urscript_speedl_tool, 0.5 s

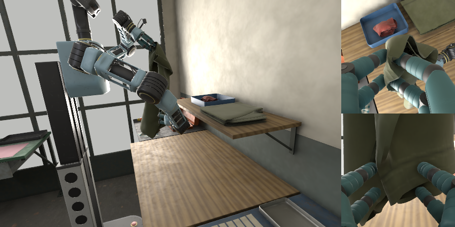R -51 289 1049, -37 0 93, 93 0 37, 47, tips 19 -32 131, 19 32 131, -19 31 131, -19 -32 131. L -98 -110 1096, 70 71 3, -14 18 -97, 0, tips 18 -2 129, 19 -17 131, -19 -20 129, -19 -5 127. Base. Camera 589, -2 25 97, 100 8 0

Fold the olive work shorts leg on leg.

speedl(in_tool([0.001, 0.001, 0.005, 0.00, 0.00, 0.00]), a=5) # right
rq_move(147) # right
set_thumb([0.000, 0.000, 0.000]) # right
set_index([0.000, 0.000, 0.000]) # right
set_middle([0.000, 0.000, 0.000]) # right
set_ring([0.000, 0.000, 0.000]) # right
speedl(in_tool([0.000, -0.001, 0.000, 0.00, 0.00, 0.00]), a=5) # left
rq_move(255) # left
set_thumb([0.000, 0.000, 0.000]) # left
set_index([0.000, 0.000, 0.000]) # left
set_middle([0.000, 0.000, 0.000]) # left
set_ring([0.000, 0.000, 0.000]) # left
set_base([0.000, 0.000, 0.000])
